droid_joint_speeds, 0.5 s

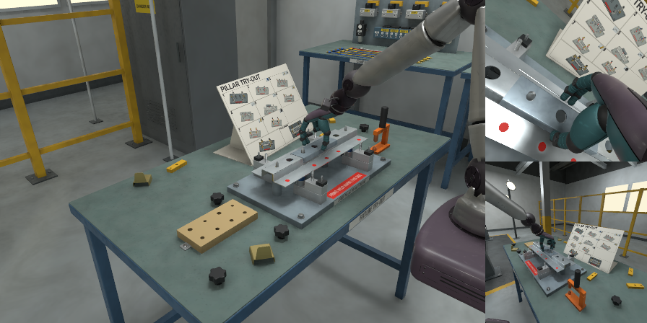R joints 44 29 31 105 -11 14 -11, 574 -120 103, 1 -1 -100, 100 1 1, 51, tips 16 14 124, 24 80 126, 7 80 126, -10 43 55, -22 42 51. Torso joints 685. Base. Camera -51 794 591, 65 -62 -45, -70 -71 -4

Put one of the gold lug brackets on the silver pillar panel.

[0.12, -0.15, 0.36, 0.05, 0.02, 0.18, -0.07, 0.29, 0.000, -0.013, 0.000, 0.000, 0.012, 0.000, 0.000, 0.012, 0.000, 0.001, -0.003, 0.015, 0.000, -0.003, 0.009, 0.000, 0.000, 0.000, 0.000]
